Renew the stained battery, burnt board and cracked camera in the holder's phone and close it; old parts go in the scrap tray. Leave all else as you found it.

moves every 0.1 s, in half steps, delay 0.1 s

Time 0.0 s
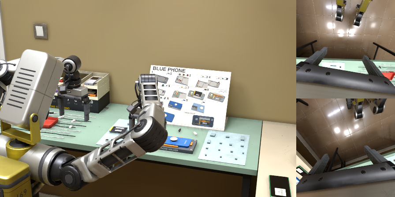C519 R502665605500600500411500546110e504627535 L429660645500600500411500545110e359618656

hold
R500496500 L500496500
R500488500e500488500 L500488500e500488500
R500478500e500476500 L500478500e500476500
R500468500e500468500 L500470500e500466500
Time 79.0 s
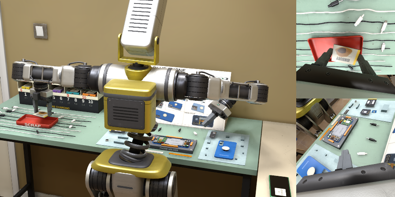C519 R568696712429565471462500593000e613638659 L371701752500600500587500451079e371624683

L498532500
L498540500
L498540500
L500530500
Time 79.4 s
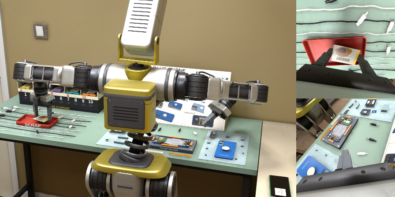C519 R568696712429565471462500593000e613638659 L370708752500600500587500451079e372626685

L500520500
L500512500e502496510
L500508500
L500502502
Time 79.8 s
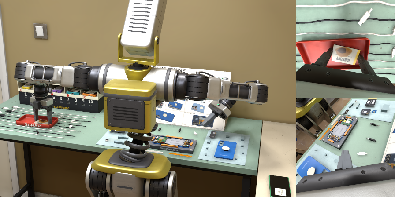C519 R568696712429565471462500593000e613638659 L370712752500600500587500451079e373626687

L500504500500500500510
L500502500500500500508
hold
hold
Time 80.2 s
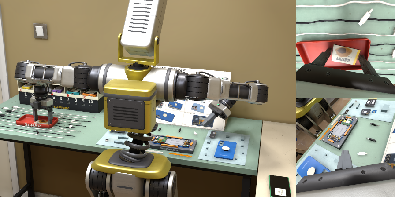C519 R568696712429565471462500593000e613638659 L370712752500600500587500451087e373626687

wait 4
L498498498
hold
hold
hold
L500488500
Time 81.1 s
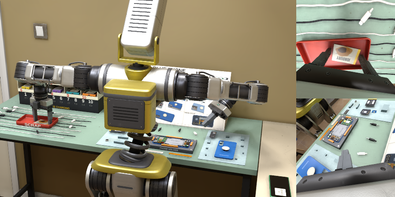C519 R568696712429565471462500593000e613638659 L370712751500600500587500451087e373626687

L502472500
L504462499500508500500
L508462499500518500505
L530464495500534500500
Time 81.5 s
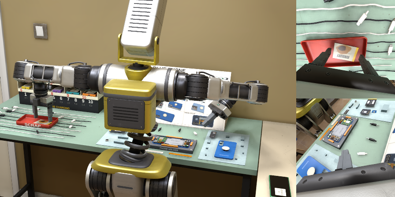C519 R568696712429565471462500593000e613638659 L371705751500600500583500445092e371624684

L551470489500552500500
L568478484500564500500
L578486482500568500500
L580492482500570500500
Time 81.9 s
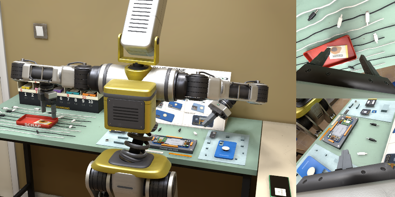C519 R568696712429565471462500593000e613638659 L383700749500600500556500417092e370623681

L582494482500570498500
L582496482498570498500
L582498482498570500500
L582500484500570500500
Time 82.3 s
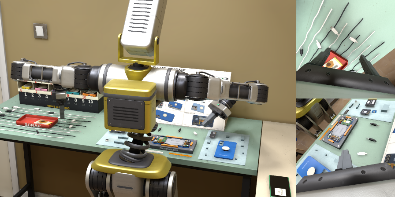C519 R568696712429565471462500593000e613638659 L401698744500600500504500400092e371624683

L582500484500570500500
L580502482500570498500
L580504482500572498500
L582506482500570500500e521502541
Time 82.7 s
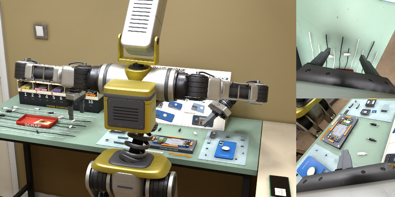C519 R568696712429565471462500593000e613638659 L421699740500600500445500416092e374625689

L582506482500570500500e526502544
L580504484500570500500e531502547
L580506482498570500500e532508547
L580506482500570500500e539512548
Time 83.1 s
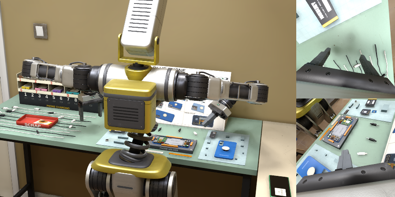C519 R568696712429565471462500593000e613638659 L437700737500600500413500451092e381626699

L580508482500570500500e545510551
L577506485500566498500
L571504486500560498500
L558504486500544500500
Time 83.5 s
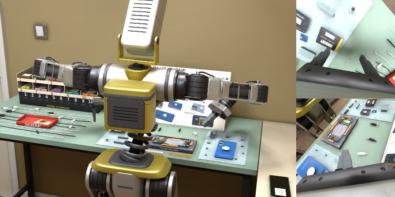C519 R568696712429565471462500593000e613638659 L455701733500600500400500502092e391628710

L549504488500528500500
L541504491500514500500
L535504494
L522502496
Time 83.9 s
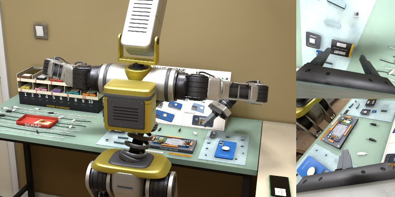C519 R568696712429565471462500593000e613638659 L465702730499600500402499521092e398630715

hold
hold
hold
L498514500
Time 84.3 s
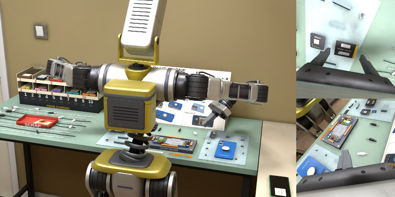C519 R568696712429565471462500593000e613638659 L467702730500600500402500520092e399630716

L496526503
L498532502500502498500
L500532502
L500524500500500500500
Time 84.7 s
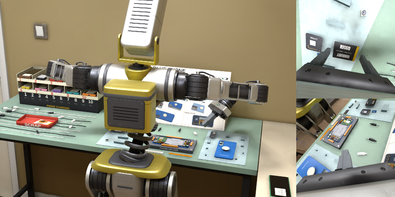C519 R568696712429565471462500593000e613638659 L467709730500600500402500521092e399633715

L500514500
L500508500
L500504500
L500502500
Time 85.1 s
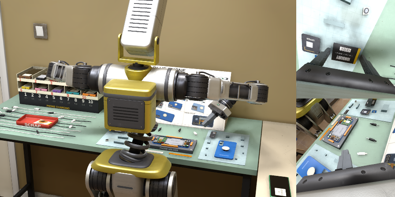C519 R568696712429565471462500593000e613638659 L467711730500600500402500521092e400634716

L500502500500500500480
hold
hold
hold
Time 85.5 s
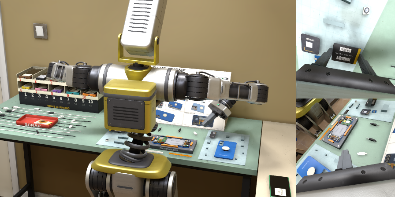C519 R568696712429565471462500593000e613638659 L467711730500600500402500521079e400634716

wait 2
L502482498500500500504
L509462494
L531456482500502500500e519480515
L557460468
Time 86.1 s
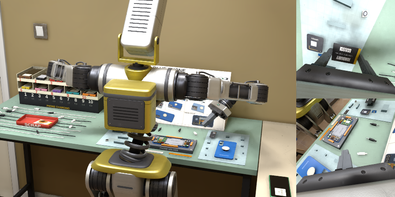C519 R568696712429565471462500593000e613638659 L470705728500600500402500522079e401631717

L574468461
L582476455500502500500
L583486453500504500500
L586490455
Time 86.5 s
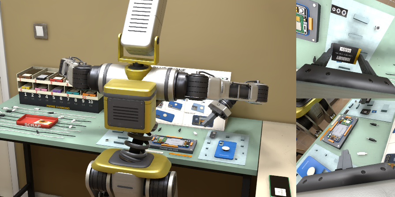C519 R568696712429565471462500593000e613638659 L487699718500600500403500523079e417632724

L586496455
L585502453500502500500
L585504453500504500500
L585506453
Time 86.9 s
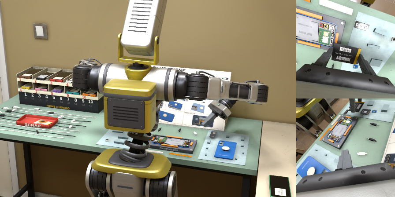C519 R568696712429565471462500593000e613638659 L506699708499600500403499525079e438635727

L585506453500502498500
L584506455500502498500
L578504458500502498500
L570504461
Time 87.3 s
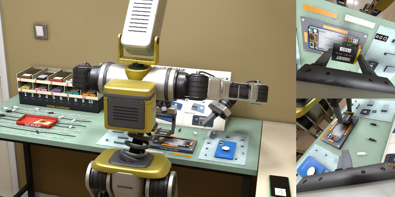C519 R568696712429565471462500593000e613638659 L525701698500600500404500526079e458638724

L554504470500502500500
L535502480
L517500491
hold
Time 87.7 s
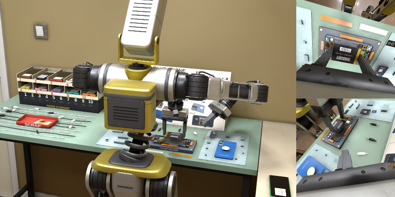C519 R568696712429565471462500593000e613638659 L533701693499600500404499527079e468638721

hold
L500510500
L500520500
L500526500
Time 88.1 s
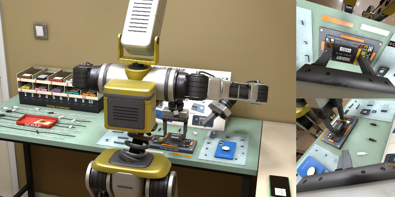C519 R568696712429565471462500593000e613638659 L533703693500600500404500527079e468639720

L500524500
L500518500
L500510500
L500506500
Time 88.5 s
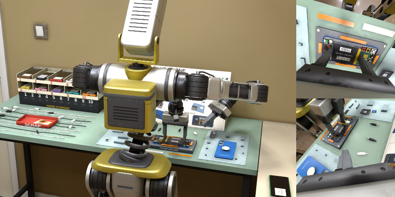C519 R568696712429565471462500593000e613638659 L534708693500600500404500527079e468641720

hold
L500502500
L500500500500500498510
L500500500500500498506
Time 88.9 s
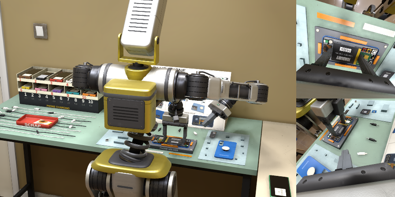C519 R568696712429565471462500593000e613638659 L534708693500600500404500527089e468642720

L500500500500500500500
L500494500
L500488500
L500490500
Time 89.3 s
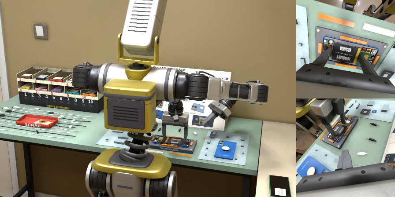C519 R568696712429565471462500593000e613638659 L534707693500600500404500527085e468641720

L500494500
hold
hold
L500500500500500500460
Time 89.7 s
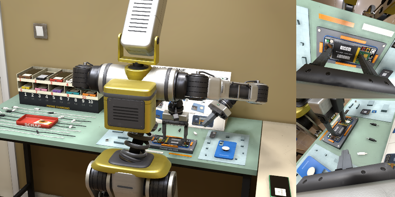C519 R568696712429565471462500593000e613638659 L534706693500600500404500527085e468641720

L500500500500500500460
L500500500500500500460
L500500500500500500460
L500500500500500500460
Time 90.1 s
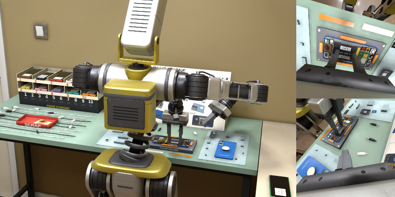C519 R568696712429565471462500593000e613638659 L534706693500600500404500527010e468641720

hold
L500502500
L500506500
L500512500
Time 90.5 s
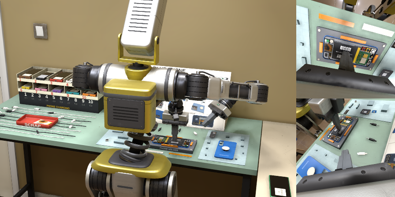C519 R568696712429565471462500593000e613638659 L534707693500600500404500527000e468641720

L500514500
L500512500
L498514500
L498516500
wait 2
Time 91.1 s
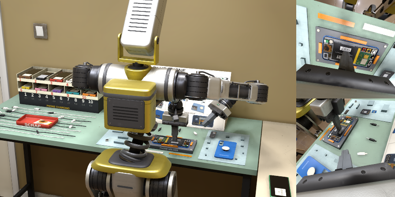C519 R568696712429565471462500593000e612638659 L534707693500600500404500527000e468641720

L498520500
L498524500
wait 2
L500504500
L500488500500498500512
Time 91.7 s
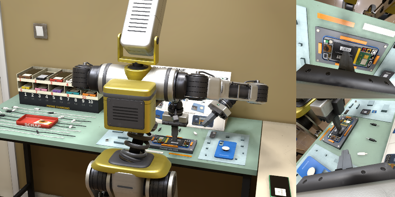C519 R568696712429565471462500593000e612638659 L534708693500600500404500527000e468641720

L500478500498492500500
L500476500494484501500
L506480499490468502500
L510482496486454500500
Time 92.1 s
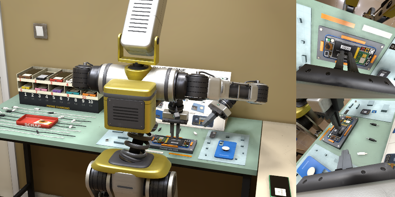C519 R568696712429565471462500593000e613638659 L534703693500600497402500518012e467640720

L517486493484446499500
L523490492482440499500
L525492492481438497500
R496502499 L527494491481438493500
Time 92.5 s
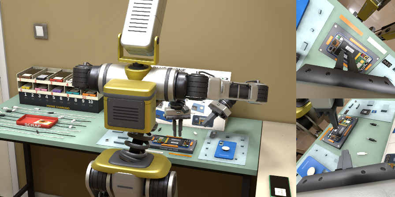C519 R568696712429565471462500593000e613638659 L538700691504599484403500475012e466644720

R480502489499492504500 L527496491482438489500
R462504478497482507500 L527498491484438489500
R440504468495472509500 L525498490486438488500
R426506460493464509500 L527498489487438486500
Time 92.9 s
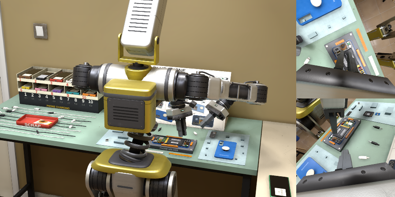C519 R559697707431561461451500587000e611640662 L544700689523595477430500428012e462649719

R420508457492460510500 L525498492489440484500
R418508457492462512500e465518543 L523498492491444483500
R424512460492464510500 L519500493494454487500
R437520466493468507500 L513500494496468490500
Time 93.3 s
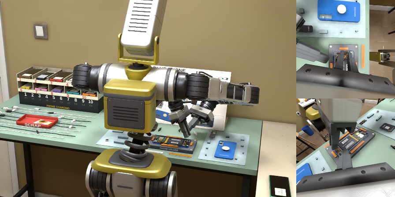C519 R544698699440554441430500571000e603644671 L549699687541590484462500408012e458655718

R462530478495480505500 L508500497497484494500
R484532491
R496528499
R500522502500500500500
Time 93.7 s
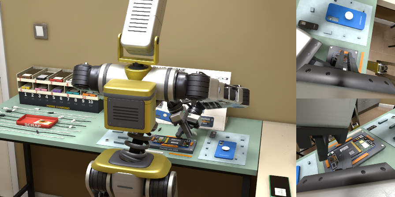C519 R536705695446550432422500562000e598649675 L551699687546588487472500404012e457656717

R503518504
R504522501
R506526499
R506528499
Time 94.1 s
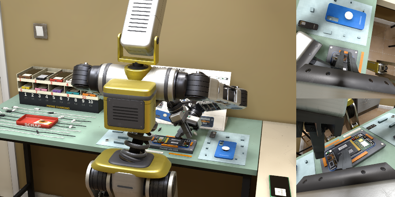C519 R536705696446548431421499562000e596650675 L550699686546588487472500404012e457656717

L500500502
hold
hold
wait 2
L503500504
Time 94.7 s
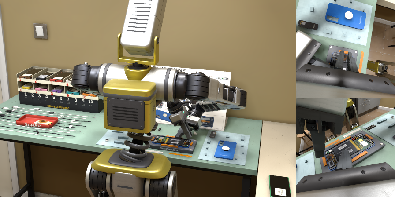C519 R536705696445547431421499562000e596650676 L550699686546588487472500404012e457656717

hold
hold
hold
L500512502500498502500
L502524502
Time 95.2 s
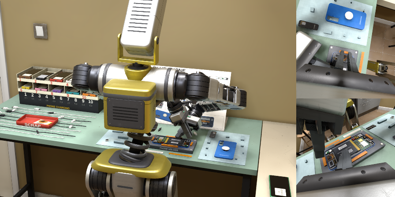C519 R536705696445547431421499562000e596650676 L550699687546588487472500404012e457657717

L502528502500500500500
L502526502
L500520502
L500514502
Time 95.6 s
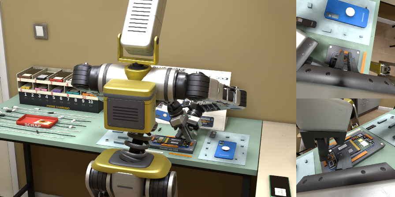C519 R536705696445547431421499562000e596650676 L550705687545588487472500404012e457659715

L500510502
hold
hold
L502502502
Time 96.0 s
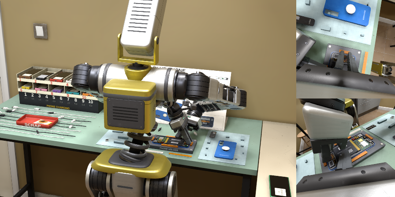C519 R536705696445547431421499562000e596650676 L550707687545588487472500404012e457659715

hold
L500502498
L499502496
L499502496
L499502496
L501502494
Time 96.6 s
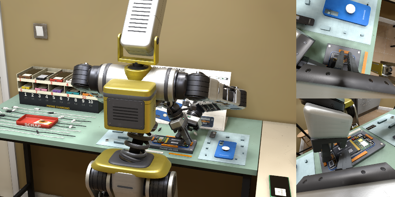C519 R536705696445547431421499562000e596650676 L550707686545588488473501404012e457660715

L501504496
L502504498
L502504500
hold
hold
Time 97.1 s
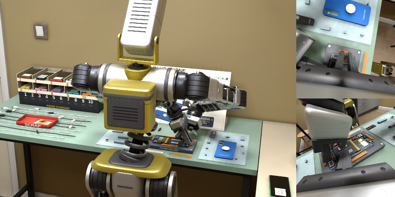C519 R536705696445547431421499562000e596650676 L550707686545588488473501404012e457660715

L500502498
L500502498498500500488
L500502500
L500502500
hold
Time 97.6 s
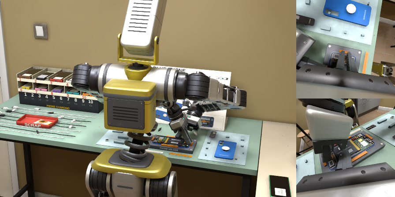C519 R536705696445547431421499562000e596650676 L550707687546588488473501404008e457660715

hold
L500500500
L500498500
L500494500
L500490500
R503528495 L500484500
L502484500
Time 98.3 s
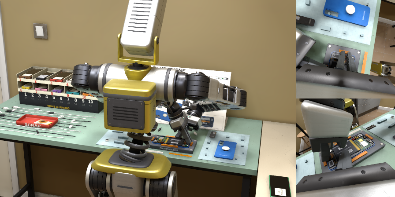C519 R536705696445547431421499562000e596650676 L550705686545588487472500404008e457659715

L502480502
L500480502
L500488502
hold
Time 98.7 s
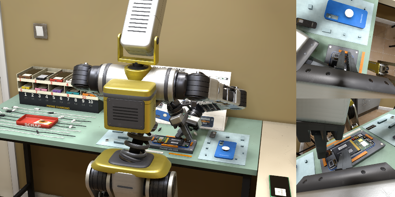C519 R536705696445547431421499562000e596650676 L550701686545588487472500404008e457657716

hold
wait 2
L483490507
R505524495 L460480513
R505508495 L433482522
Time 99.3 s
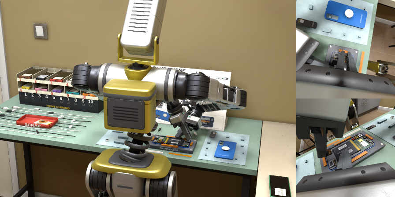C519 R536705696445547431421499562000e596650675 L547699687546588487473500404008e453656718

R506488499505502493500 L413488527
R518482509505508495500 L403490529
R536482520507518495500 L402492529500496502500
R553486527507526493500 L402496531500488502500
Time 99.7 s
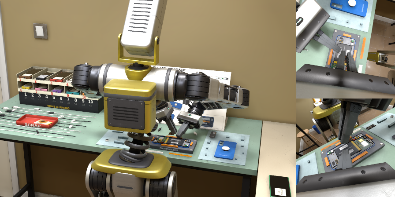C519 R539703697444551435424500565000e601647672 L528696693546588488473500404008e431654720

R567484535508532490500 L402498533500482500500
R574484540508536490500 L402498533498478500500
R576484540507538491500e535470466 L402500533498478502500
R571484536507534491500 L403500537500478502500
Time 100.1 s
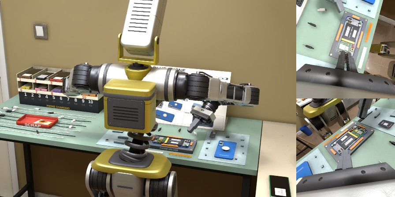C519 R556699706432559456446500584000e609641664 L503695702547588495489500401008e406650714

R560486532507530491500 L403500537500478500500
R545490525503522493500 L403500537500478500500
R531496515501514496500 L403500539500478500500
R514498508502508498500 L401502539500478500500
